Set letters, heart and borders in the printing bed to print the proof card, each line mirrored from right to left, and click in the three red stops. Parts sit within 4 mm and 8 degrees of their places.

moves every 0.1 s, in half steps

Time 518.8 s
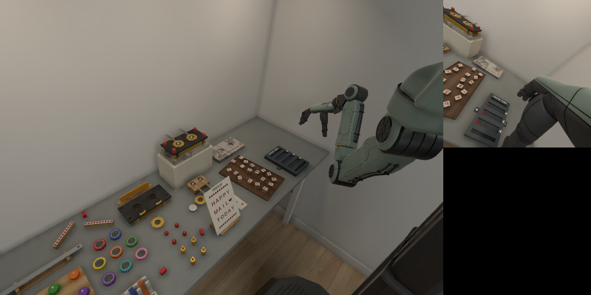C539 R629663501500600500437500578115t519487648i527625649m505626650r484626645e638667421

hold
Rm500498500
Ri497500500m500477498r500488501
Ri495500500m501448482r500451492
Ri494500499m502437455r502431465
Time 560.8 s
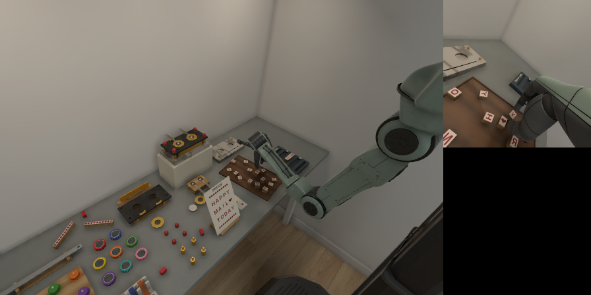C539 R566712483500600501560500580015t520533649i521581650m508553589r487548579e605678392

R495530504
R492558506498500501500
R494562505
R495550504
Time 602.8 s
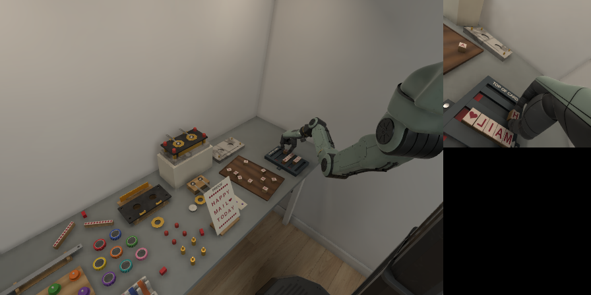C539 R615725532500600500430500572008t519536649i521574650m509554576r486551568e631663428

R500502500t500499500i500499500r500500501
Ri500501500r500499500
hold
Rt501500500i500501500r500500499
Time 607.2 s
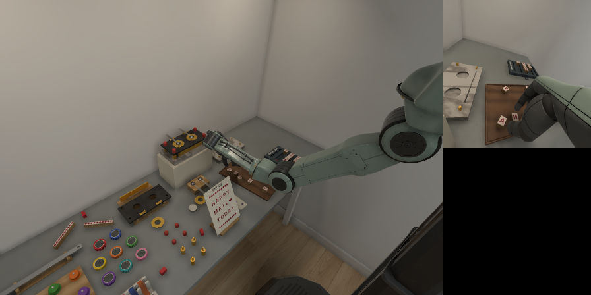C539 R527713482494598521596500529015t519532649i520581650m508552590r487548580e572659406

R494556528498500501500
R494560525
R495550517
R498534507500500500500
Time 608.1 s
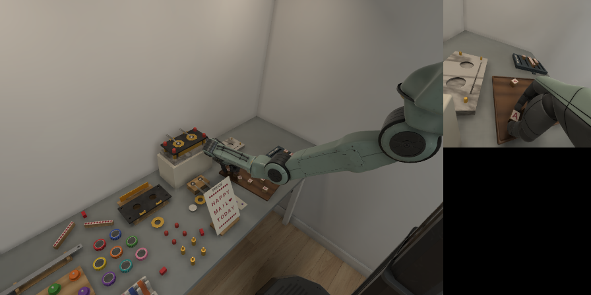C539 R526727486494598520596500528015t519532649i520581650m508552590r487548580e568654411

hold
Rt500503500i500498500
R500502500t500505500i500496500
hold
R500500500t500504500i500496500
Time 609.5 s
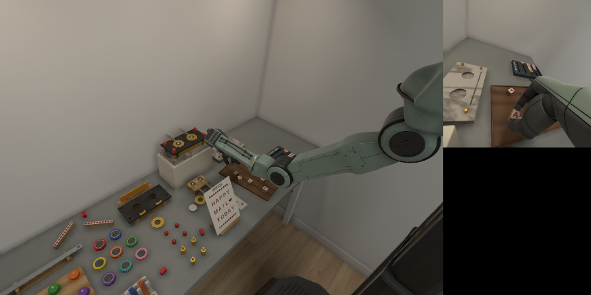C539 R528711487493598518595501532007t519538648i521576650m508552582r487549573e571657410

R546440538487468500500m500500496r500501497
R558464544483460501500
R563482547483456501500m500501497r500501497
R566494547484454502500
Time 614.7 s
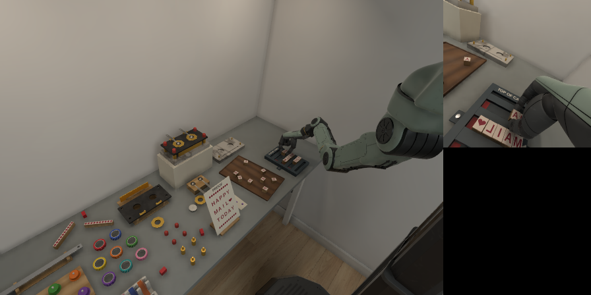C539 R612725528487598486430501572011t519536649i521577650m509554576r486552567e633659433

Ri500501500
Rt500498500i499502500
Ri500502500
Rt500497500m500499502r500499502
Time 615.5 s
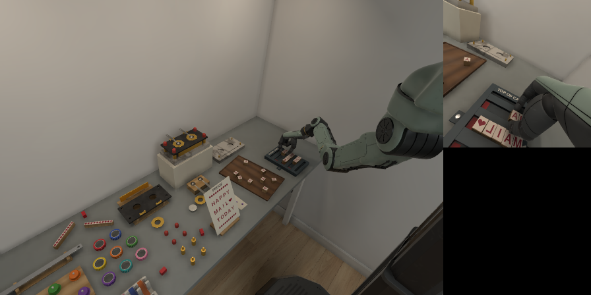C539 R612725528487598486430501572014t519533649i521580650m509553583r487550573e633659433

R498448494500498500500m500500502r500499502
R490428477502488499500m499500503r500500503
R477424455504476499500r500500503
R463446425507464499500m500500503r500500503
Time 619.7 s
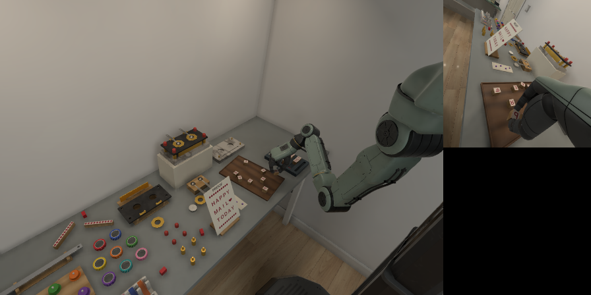C539 R587714474499600501400499492008t519537648i521575650m508553581r487549572e623678398

R540462598501548504500
R546486612499554506500m500500497r500501497
R547500616502556506500
R549508617502558506500m500501498r500501498
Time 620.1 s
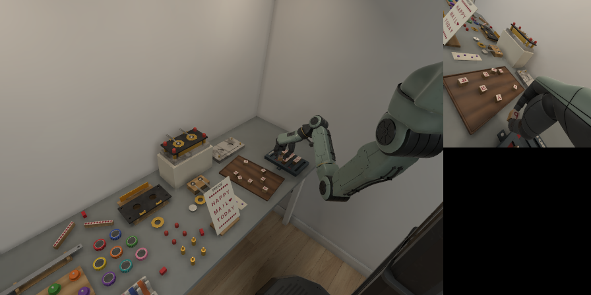C539 R597707498495600502406495533008t519537648i521575650m508553577r487551568e627674409

R548512612502556506500
R545522605505552506500
R541532593507546505500
R525544557504530502500
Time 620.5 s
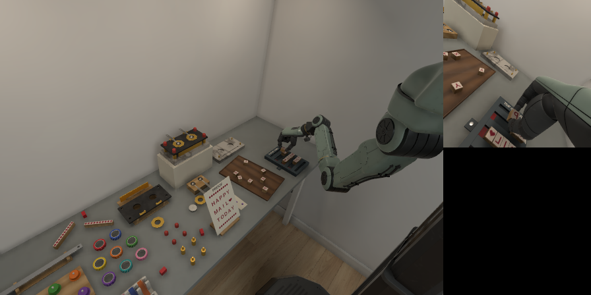C539 R607711521492600505425490566008t519537648i521575650m508554576r487551567e629670417

R508548519
R501532502
hold
hold
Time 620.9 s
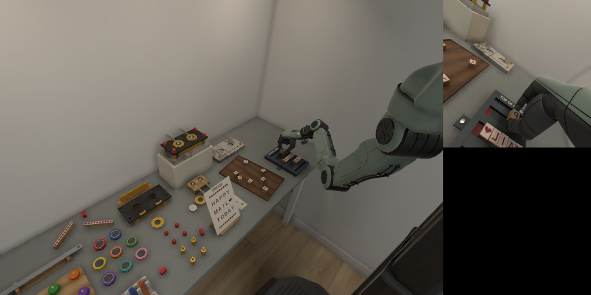C539 R608718524492599507429490569008t519537648i521575650m508554576r487551567e630670417

R499502498
hold
hold
hold
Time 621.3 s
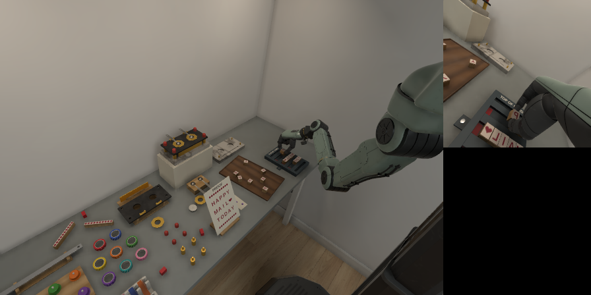C539 R608718524492599507429490569008t519537648i521575650m508554576r487551567e629670417

R500516500502502499500
R500532500503506498500
R500528500
R500512500
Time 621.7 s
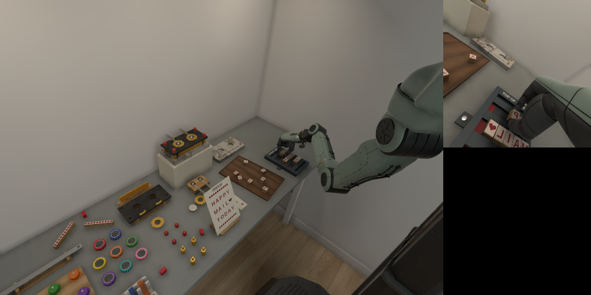C539 R608723524494599508430490571008t519537648i521575650m508554576r487551567e629671415

R502504499
R502502496499500498500
R502502499493500495500
R497504502491500492500
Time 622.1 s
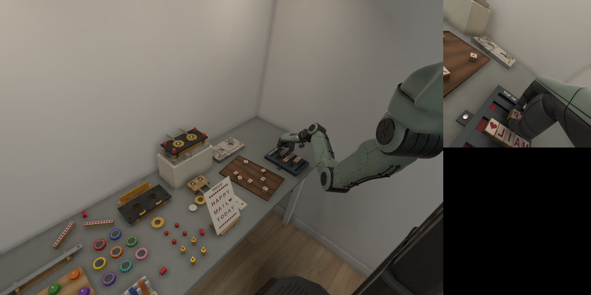C539 R608724524496600506430493571008t519538648i521575650m508554576r487551567e629671416

R497506505491500489500
R498504507493500491500
R499500506
R501500502499500498500
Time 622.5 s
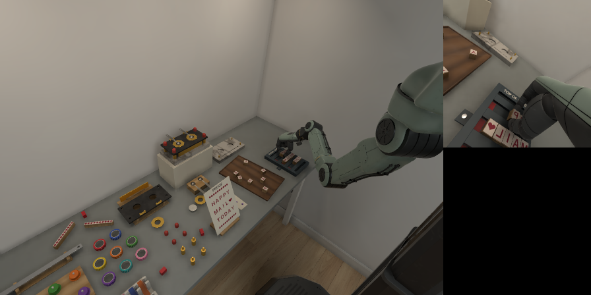C539 R608724524501600501430500571008t519538648i521575650m508554576r487551567e628668420

R500500500
hold
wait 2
R500502500t501506498i501493498
Rt500501500i500499500
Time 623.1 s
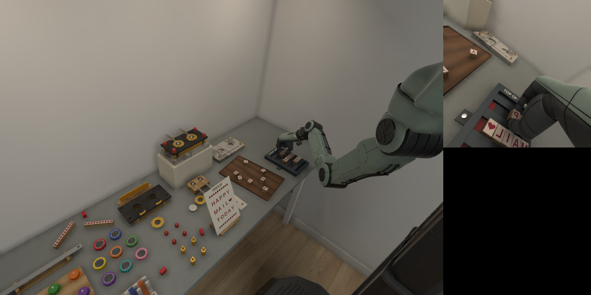C539 R608725525501600501430500571008t519537648i521575650m508554576r487551567e628668420

Rt500499500i500501500
hold
Ri500501500
Rt500499500i500501500
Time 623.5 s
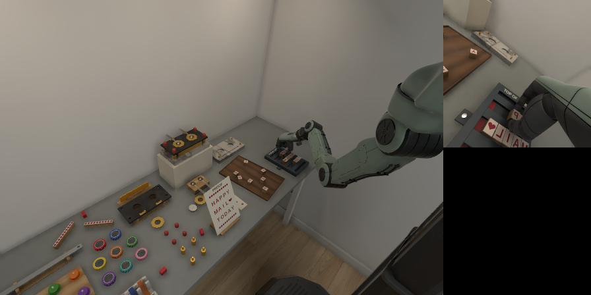C539 R608725525501600501430500571011t519536648i521577650m508554576r487551567e628668420

Rt500498500i499502500
hold
Ri500501500m500500502r500499502
Rt500499500m500499506r500499506
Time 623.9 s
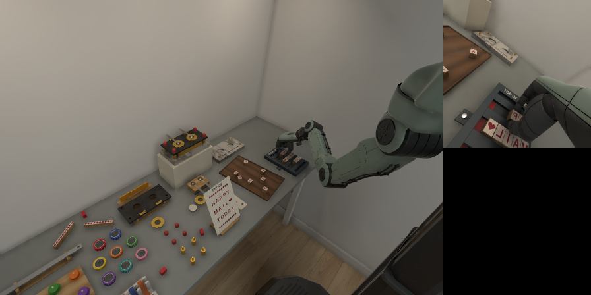C539 R608725525501600501430500571014t519534648i520579650m508554577r487551569e628668420

R500496500i500501500m500497507r500497508
R500474500t501499500m500499507r500498508
R498446494498500501500m500501505r500499506
R488422472497498505500m500501505
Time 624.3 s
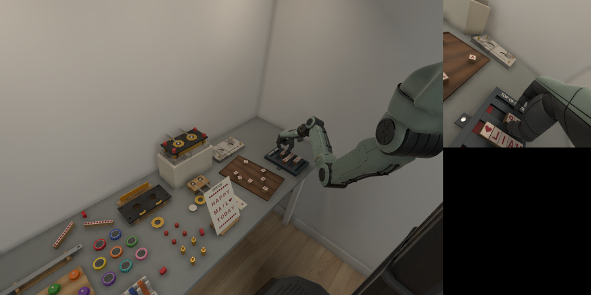C539 R607717523500600501430500571014t520533648i520580650m508552586r487548579e628668420

R475416446493496508500m500500503
R460442417489494512500m499500503
R448476393484492515500
R443498384480490516500
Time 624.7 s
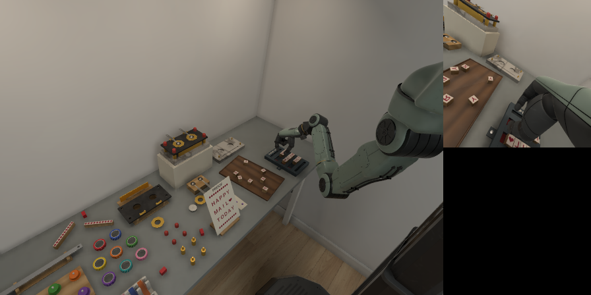C539 R598706504491599493427499568014t520533648i520580650m508552589r487548579e626673410

R444508381480490516500m500500501
R444514381480492516500
R444516381480492516500
R446516387478490515500
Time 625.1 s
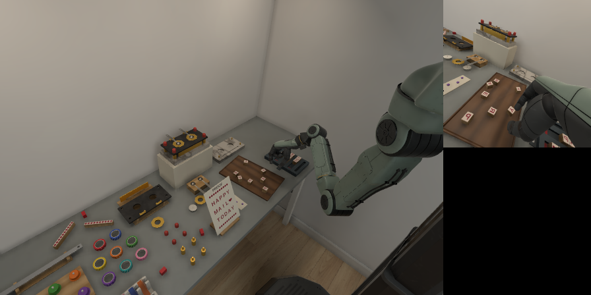C539 R585709477481596478423499563014t520533648i520580650m508552590r487548579e624679394

R449518395480490513500
R461520419484494512500
R472520443489496509500
R485512471492498503500
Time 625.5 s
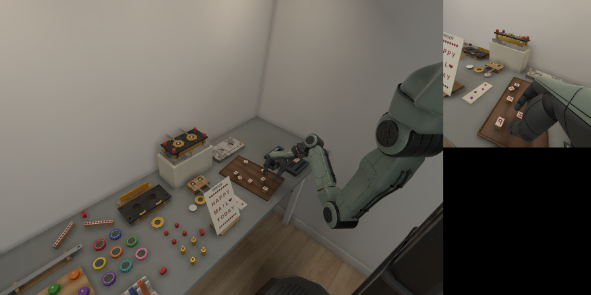C539 R577712461476592468420500560014t520533648i520580650m508552590r487548579e624682382

R495504491
hold
hold
hold
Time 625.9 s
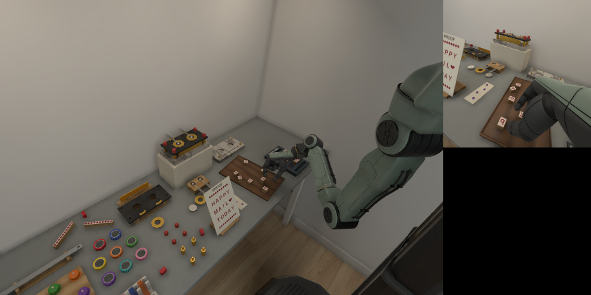C539 R577712461476591468420500560014t520533648i520580650m508552590r487548579e624682382

R486530483
R475558466500498500500
R477562467
R487550480501500502500
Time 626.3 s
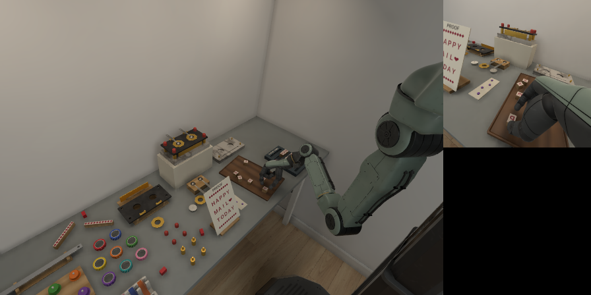C539 R573723455476591467419500559014t520533648i520580650m508552590r487548579e624682376

R494536492
R499520498
R500508500
hold
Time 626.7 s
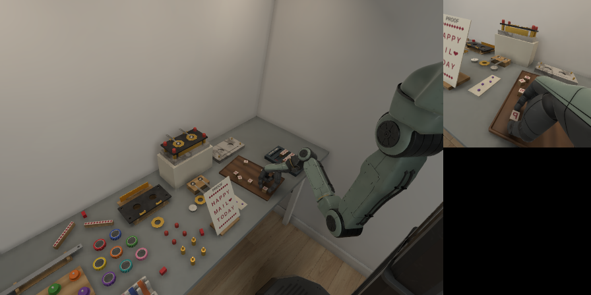C539 R572727455476591467419500559014t520533648i520580650m508552590r487548579e624682374

hold
hold
hold
Rt499502500i500496500
R500502500t499504500i500495500
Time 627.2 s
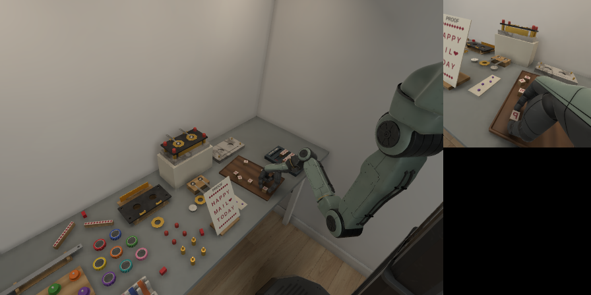C539 R572727455476591467420500559013t520533648i520580650m508552590r487548579e624683374

Rt500504500i501495500
Rt500503500i500495500
Rt500501500i500497499
Rt501506498i501492497m500500497r500500498
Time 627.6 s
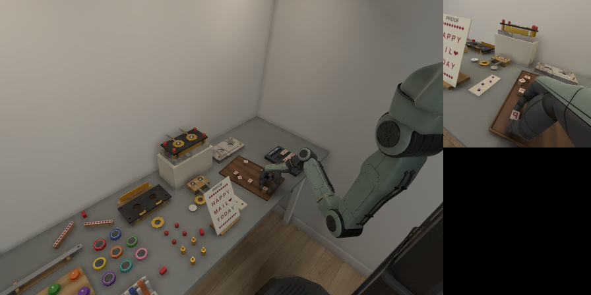C539 R572727455476591467419500559009t519535649i521575650m508552590r487548579e624683374

Rt501512497i502488496m500499496r500500496
R500496500t502514496i502488496m500500496
R500474500m500500496r500500497
R501446502i502488497m500500496r500500497
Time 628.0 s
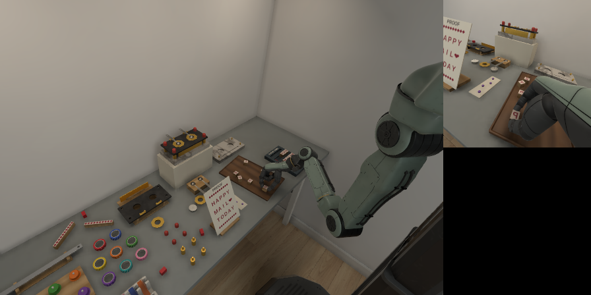C539 R572723455476591468420500559008t519537648i521574650m508552584r487548575e624683374

R510418515501502502500m500500496r500500497
R519404536502502503500m500500496r500501497
R535424569501504504500m500500496r500501497
R550456601501504504500
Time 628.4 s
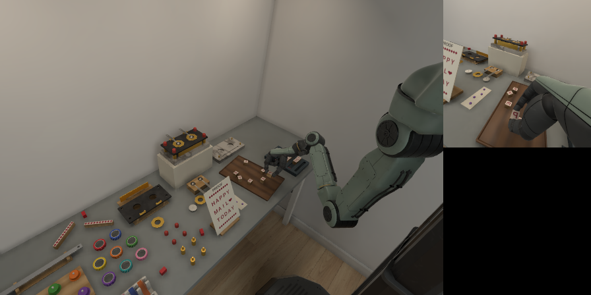C539 R578706466473591470421497561007t519537648i521575650m508552579r487549570e624682383

R557484616501504504500m500501497r500501497
R559500619501506504500
R558506618501506504500
R558508618504506502500m500501499r500502499
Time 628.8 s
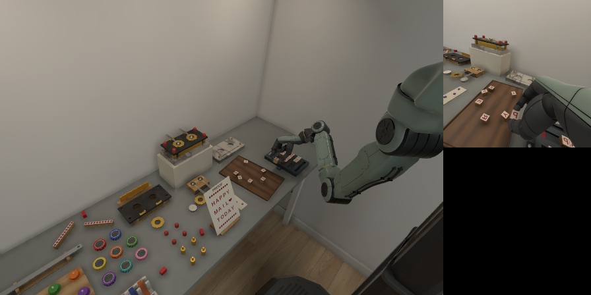C539 R591706492468590471424493564008t519537648i521575650m508553577r487550568e627675406

R556510612504508502500
R552512607504508502500
R549520597506508501500
R543528583507508499500
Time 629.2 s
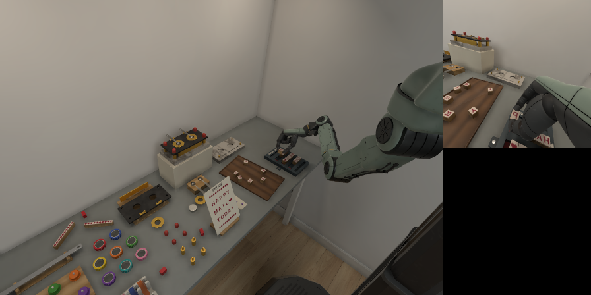C539 R602710514465590474427491568008t519537648i521575650m508554576r487552567e633665425

R531536562506506498500
R515546532504504499500
R502544509
R497526500
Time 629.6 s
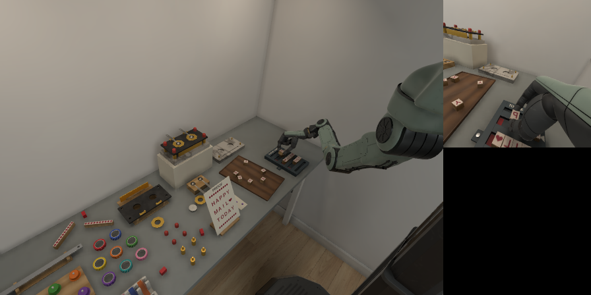C539 R605717521464590476429489569008t519537648i521575650m508554576r487552567e636659433

hold
hold
hold
hold
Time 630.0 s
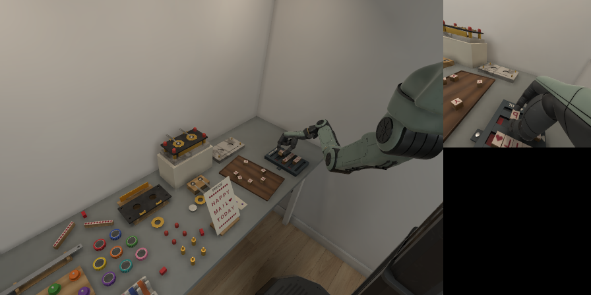C539 R605718521464591477429489569008t519537648i521575650m508554576r487552567e636659432

R500516500499504498500
R500530500499508498500
R500526500499506498500
R500514500
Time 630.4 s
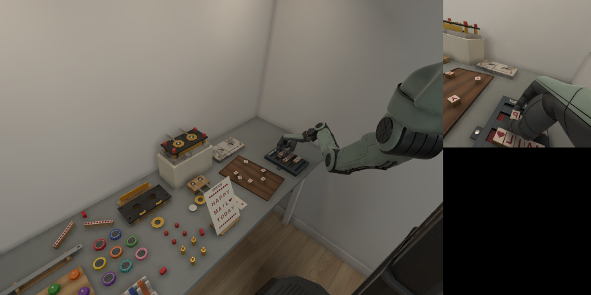C539 R605723521464591478431491572008t519537648i521575650m508554576r487552567e636660432

R503504500
R505502496
R502502499496500495500
R497504502490500490500
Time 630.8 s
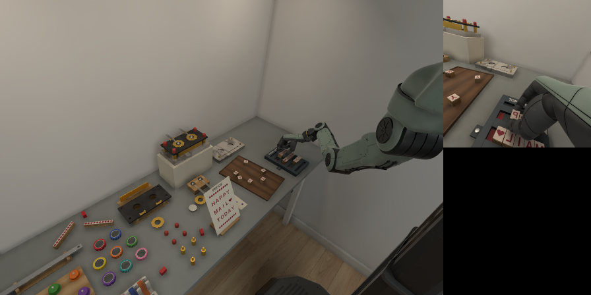C539 R605724521466591476431494572008t519537648i521575650m508554576r487552567e635659432

R497508505490500490500
R499508506493500491500
hold
R501498502499500498500
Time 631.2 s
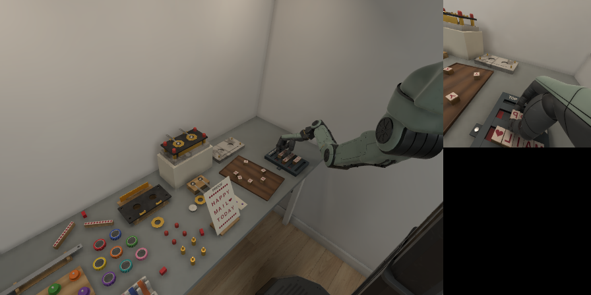C539 R605725521471591471431501572008t520537648i521575650m508554576r487552567e634656436

R500498500
hold
hold
R500500500t501506499i501493498
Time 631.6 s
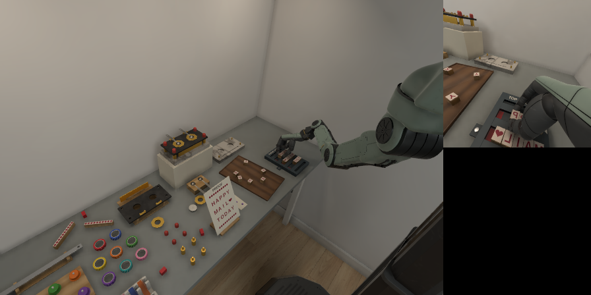C539 R605725522471591471431501572008t520537648i521575650m508554576r487552567e634656436

R500502500t500501500i500500501
Rt500499500i500501500
hold
Rt500499500i500500499
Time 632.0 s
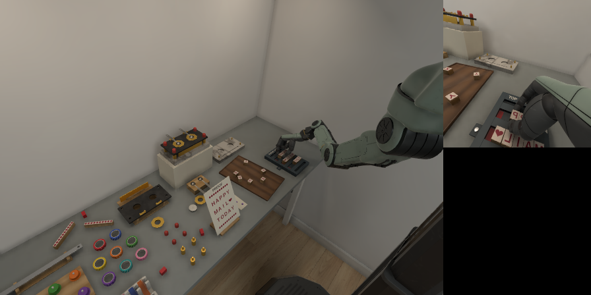C539 R605725522471591471431501572011t519535648i521577650m508554576r487552567e634656436

Rt500499500i500501500
Rt500498500i499503500
hold
Rm500499502r500499502
